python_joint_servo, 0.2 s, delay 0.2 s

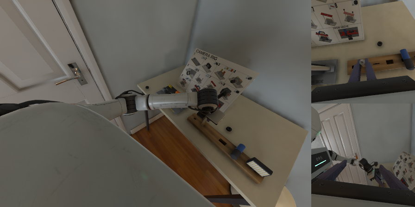R joints 32 40 1 101 -54 85 -29, 434 -165 1195, 2 100 -7, 94 -5 -34, 128. L joints 51 18 -61 98 -149 86 46, 555 27 892, 49 -14 -86, -28 -96 0, 16. Torso joints 393. Base. Head 38 48. Camera 132 49 1361, 53 41 -74, 62 -79 0
right.servo_j([0.560, 0.706, 0.018, 1.760, -0.940, 1.490, -0.498])
right.gripper.move(0.128)
left.servo_j([0.893, 0.313, -1.059, 1.712, -2.594, 1.500, 0.802])
left.gripper.move(0.016)
torso.move(0.393)
base.move(0.000, 0.000, 0.000)
head.move(0.664, 0.836)

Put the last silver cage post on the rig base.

left.servo_j([0.918, 0.310, -1.044, 1.730, -2.572, 1.537, 0.803])
left.gripper.move(0.000)
